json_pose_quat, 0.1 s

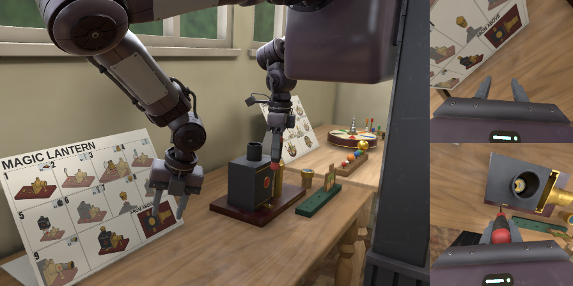R 266 -171 1008, 0 0 -100, 31 -95 1, 29. L 350 200 933, 31 -2 -95, -67 -71 -21, 44. Base. Camera -179 750 1292, 57 -78 -25, -81 -59 2
{"right": {"position": [0.266, -0.171, 1.008], "rotation": [0.003, 0.988, 0.155, 0.001], "gripper": 0.029}, "left": {"position": [0.350, 0.200, 0.933], "rotation": [0.050, -0.912, 0.377, -0.152], "gripper": 0.044}, "base": [0.000, 0.000, 0.000]}

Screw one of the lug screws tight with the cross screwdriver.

{"right": {"position": [0.267, -0.171, 1.008], "rotation": [0.006, 0.957, 0.291, -0.004], "gripper": 0.000}, "left": {"position": [0.350, 0.200, 0.934]}}
